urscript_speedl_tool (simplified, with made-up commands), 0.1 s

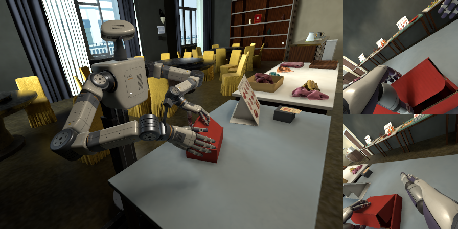R 51 374 638, 27 47 84, 86 28 -43, 30, tips 56 104 74, 27 143 97, 4 153 102, -17 145 98, -40 123 85. L 114 450 866, 23 97 -9, -90 25 36, 82, tips 15 0 126, 21 -97 127, 4 -96 125, -12 -95 122, -28 -95 107. Base. Camera 597, -3 40 92, 100 8 0

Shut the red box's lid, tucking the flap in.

right: speedl(in_tool([0.000, 0.000, 0.000, 0.00, 0.00, 0.00]), a=5)
right: rq_move(176)
right: set_thumb([0.000, 0.000, 0.000])
right: set_index([0.000, 0.000, 0.000])
right: set_middle([0.000, 0.000, 0.000])
right: set_ring([0.000, 0.000, 0.000])
right: set_little([0.000, 0.000, 0.000])
left: speedl(in_tool([0.000, -0.001, 0.011, 0.11, 0.03, -0.01]), a=5)
left: rq_move(41)
left: set_thumb([0.000, 0.000, 0.000])
left: set_index([0.000, 0.000, 0.000])
left: set_middle([0.000, 0.000, 0.000])
left: set_ring([0.000, 0.000, 0.000])
left: set_little([0.000, 0.000, 0.000])
set_base([0.000, 0.000, 0.00])
